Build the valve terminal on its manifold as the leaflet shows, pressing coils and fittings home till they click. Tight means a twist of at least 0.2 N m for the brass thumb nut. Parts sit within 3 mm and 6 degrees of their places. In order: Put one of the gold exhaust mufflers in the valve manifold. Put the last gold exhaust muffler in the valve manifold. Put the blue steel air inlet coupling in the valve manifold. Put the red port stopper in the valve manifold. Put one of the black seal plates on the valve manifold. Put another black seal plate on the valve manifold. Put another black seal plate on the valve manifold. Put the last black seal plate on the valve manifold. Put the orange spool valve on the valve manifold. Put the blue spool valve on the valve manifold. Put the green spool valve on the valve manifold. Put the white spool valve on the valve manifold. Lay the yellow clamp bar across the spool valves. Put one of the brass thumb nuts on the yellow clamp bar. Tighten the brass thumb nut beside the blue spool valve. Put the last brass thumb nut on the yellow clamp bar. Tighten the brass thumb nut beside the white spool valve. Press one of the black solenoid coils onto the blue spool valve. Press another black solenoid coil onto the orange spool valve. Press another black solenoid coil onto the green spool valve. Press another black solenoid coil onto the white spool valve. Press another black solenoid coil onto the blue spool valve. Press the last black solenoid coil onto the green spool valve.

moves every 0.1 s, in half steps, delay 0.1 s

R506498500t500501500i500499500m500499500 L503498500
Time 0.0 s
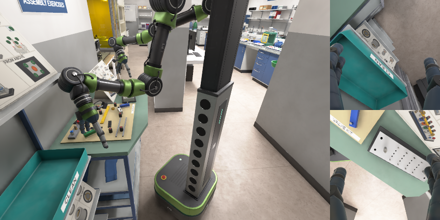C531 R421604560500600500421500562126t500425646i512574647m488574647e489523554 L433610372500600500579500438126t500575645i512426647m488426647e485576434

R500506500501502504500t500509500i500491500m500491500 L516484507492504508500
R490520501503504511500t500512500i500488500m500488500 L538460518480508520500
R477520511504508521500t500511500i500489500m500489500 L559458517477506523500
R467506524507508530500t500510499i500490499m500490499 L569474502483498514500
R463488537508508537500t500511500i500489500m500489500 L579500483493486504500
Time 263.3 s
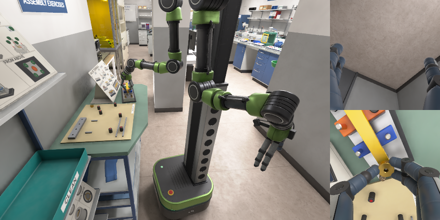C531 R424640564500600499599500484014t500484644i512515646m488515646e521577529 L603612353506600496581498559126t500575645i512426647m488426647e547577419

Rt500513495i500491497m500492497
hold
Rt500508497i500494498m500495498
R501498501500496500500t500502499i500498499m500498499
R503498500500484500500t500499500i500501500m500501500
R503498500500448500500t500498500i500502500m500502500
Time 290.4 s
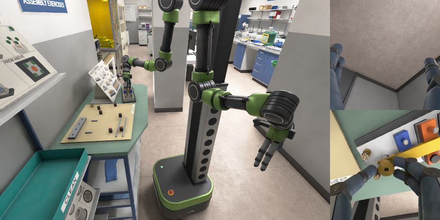C531 R425640563500600500506500600026t500478646i512521647m488521646e501577539 L603612353506600496581498559126t500575645i512426647m488426647e547577419

hold
R500500503500502500500t500505500i500495500m500495500
R500500503500506500500
R500500503500508500500t500505500i500495500
R501500501500516500500t500505500i500495500m500495500
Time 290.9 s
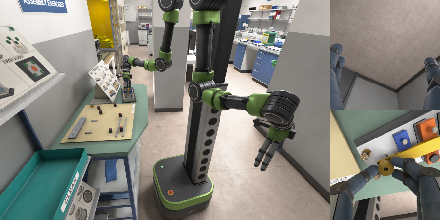C531 R425640563500600500508500600019t500481646i512517647m488517647e501577539 L603612353506600496581498559126t500575645i512426647m488426647e547577419

R501500501500552500500t500507497i500495498m500495498
R500500500500592500500t500514494i500490496m500490496
R500500500500622500500t500518491i500487494m500487494
R501500501500634500500
R500498503500640503500t500518492i500486495m500487495
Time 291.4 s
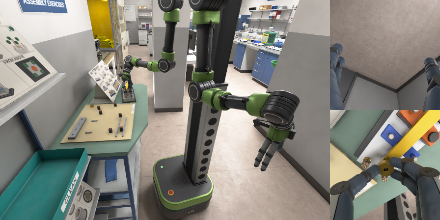C531 R424640563501600500565499576014t500484645i512515646m488515646e509577534 L603612353506600496581498559126t500575645i512426647m488426647e547577419

R501498504500640503500
R503498503500634503500
R503498503500626503500
R500498503501596504500
R501496501501556504500
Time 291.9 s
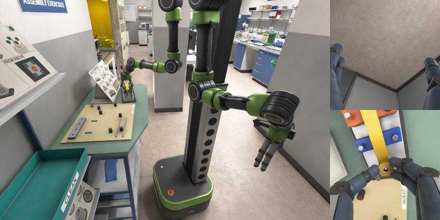C531 R424640564501600499600499494014t500484645i512515646m488515646e520577529 L603612353506600496581498559126t500575645i512426647m488426647e547577419

hold
R501498501
hold
hold
R501498501500498500500t500512496i500491497m500491497
R501498501500488500500t500503499i500498499m500498499
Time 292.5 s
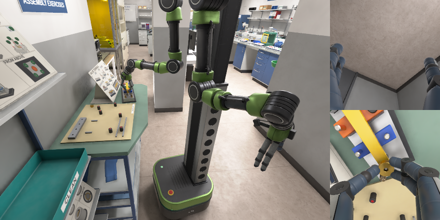C531 R424640564500600500599500484014t500484645i512515646m488515646e521577529 L603612353506600496581498559126t500575645i512426647m488426647e547577419

R503498500500456500500t500499500i500501500m500501500
R503498500500418500500t500498500i500502500m500502500
R503500500500388500500t500497500i500503500m500504500
R500500500500370500500
R500498500499362501500t500500499
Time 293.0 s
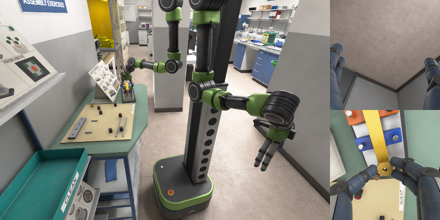C531 R425640564501600500595499531022t500479645i512518647m488518646e516577530 L603612353506600496581498559126t500575645i512426647m488426647e547577419

R499498501499358501500m500501500
R500498500499358501500i500502500m500501500
R500498500497358500500
R500498500497390500500
R500498500497434497500
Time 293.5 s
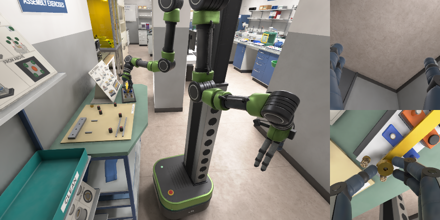C531 R425640563499600501524499597024t500479644i512520647m488520646e503577538 L603612353506600496581498559126t500575645i512426647m488426647e547577419

Rt500499501i500501500m500501500
R503498500499492499500
hold
hold
R501500501500504500500t500505500i500495500m500496500
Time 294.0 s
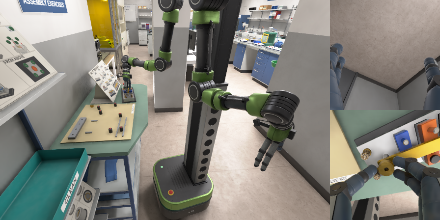C531 R425640563500600500505500600026t500478645i512521647m488521646e500577539 L603612353506600496581498559126t500575645i512426647m488426647e547577419

R500500503500506500500
R500500503500508500500t500505500i500495500
R501500501500516500500t500500501i500499500m500496500
R501500501500552500500t500499500m500496501
R500500500500592500500t500505498i500496498m500498499
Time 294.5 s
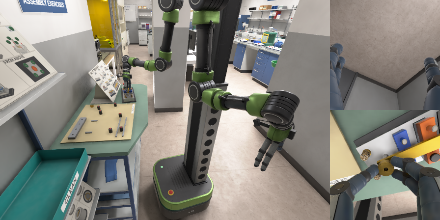C531 R425640563500600500512500599019t500481646i512518647m488517646e502577538 L603612353506600496581498559126t500575645i512426647m488426647e547577419

R500500500500622500500t500513495i500491497m500494497
R500498500500634500500t500517493i500488496m500491496
R501498501501638501500t500517493i500487496m500489496
R500498503501640501500t500518492i500486495m500488495
R503496503500634503500t500519491i500485494m500488495
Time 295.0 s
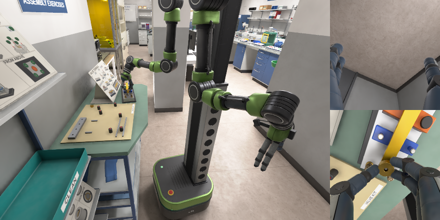C531 R424640564502600500584499554015t500483645i512516646m488515646e515577531 L603612353506600496581498559126t500575645i512426647m488426647e547577419

R503496503501628504500t500519492
R500496503501596504500
R501496501501556504500
hold
R501496501t500515494i500489496m500491497
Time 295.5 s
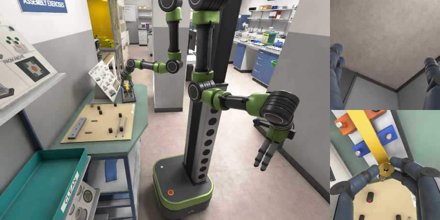C531 R424640564500600499599500485015t500483645i512516646m488515646e521577529 L603612353506600496581498559126t500575645i512426647m488426647e547577419

Rt500513495i500490497m500492497
Rt500514495m500491497
Rt500508497i500493498m500495498
R501496501500496500500t500502499i500498499m500499499
R503498500500482500500t500499500i500501500m500501500
R503498500501448499500t500498500i500502500m500502500
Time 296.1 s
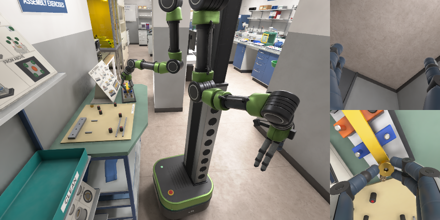C531 R424640564500600500599500485017t500482645i512517647m488516646e521577529 L603612353506600496581498559126t500575645i512426647m488426647e547577419

R503498500501412499500t500497500i500503500m500503500
R503500500500384500500
R500500500499368501500
R500498500499360501500t500500499
R497498500499358501500t500501499i500500499
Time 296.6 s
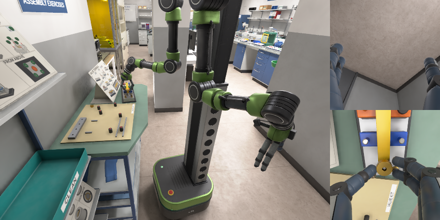C531 R425640564501600501585499552024t500478645i512520647m488519646e513577531 L603612353506600496581498559126t500575645i512426647m488426647e547577419

R499498501497358500500m500501500
R500498500497362500500t500500501i500501500
R501498501496398499500t500499500m500501500
Rt500499500m500501500
R503498500499478499500t500499500
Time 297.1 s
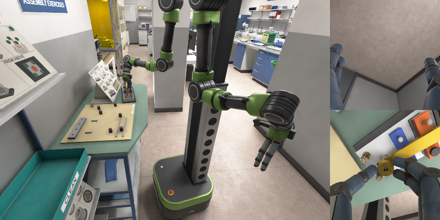C531 R425640563499600500511500599025t500478645i512521647m488520646e501577539 L603612353506600496581498559126t500575645i512426647m488426647e547577419

hold
hold
hold
R501500501501504499500t500504500i500495500m500496500
R500500503501506499500
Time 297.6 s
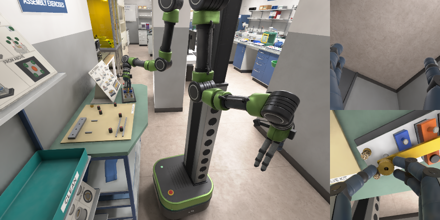C531 R425640563500600500505500600026t500478645i512521647m488521646e500577539 L603612353506600496581498559126t500575645i512426647m488426647e547577419

R501500501500508500500t500504500i500495500
R501500501500516500500t500504501i500499500m500496501
R501500501500552500500t500499500m500496500
R500500500500592500500t500503499i500496499m500498500
R500500500500622500500t500510496i500491497m500494497
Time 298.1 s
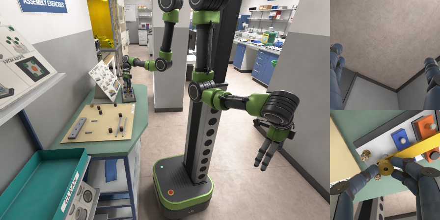C531 R425640564500600500524500597019t500481646i512517647m488516647e504577537 L603612353506600496581498559126t500575645i512426647m488426647e547577419

R500500500499634501500t500515494i500488496m500491496
R501500501500638503500t500516493i500487495m500490495
R500498503500640503500t500517492i500486494m500489495
R500498503501634501500t500518492i500485494
R500498503501628501500
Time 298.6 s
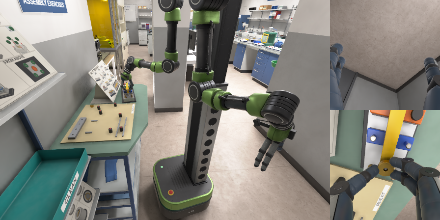C531 R424640564502600500594499535015t500483644i512515646m488514646e517577530 L603612353506600496581498559126t500575645i512426647m488426647e547577419

R500496503501596504500i500486495
hold
R501496501501522504500
Rt500514495i500488496m500491497
Rt500511496i500490497m500493498
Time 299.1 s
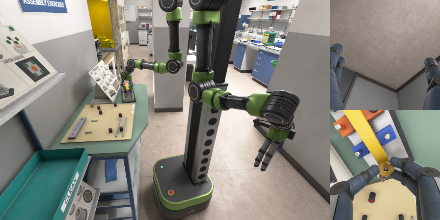C531 R424640564500600499599500484015t500483644i512516646m488515646e521577529 L603612353506600496581498559126t500575645i512426647m488426647e547577419

hold
Rt500508497i500493497m500495498
R501498501500498500500t500502499i500498499m500499499
R501498501500484500500t500499500i500501500m500501500
R501498501501448499500t500498500i500502500m500502500
R503500500501412499500t500498500i500502500m500503500
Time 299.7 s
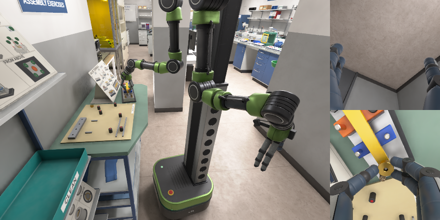C531 R424640564500600500599500489019t500481645i512518647m488516646e521577529 L603612353506600496581498559126t500575645i512426647m488426647e547577419

R503500500500384500500m500502500
R500500500499368501500t500499500
R500498500499360501500
R499498501499356501500t500501499
R500498500497356500500t500501500i500502500m500501500
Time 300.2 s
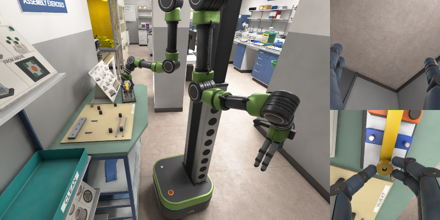C531 R425640564500600501573499569023t500478645i512519647m488518646e510577533 L603612353506600496581498559126t500575645i512426647m488426647e547577419

R500498500497362500500m500502500
R500498500496400499500t500499501
R500498500497444497500
hold
Rm500501501
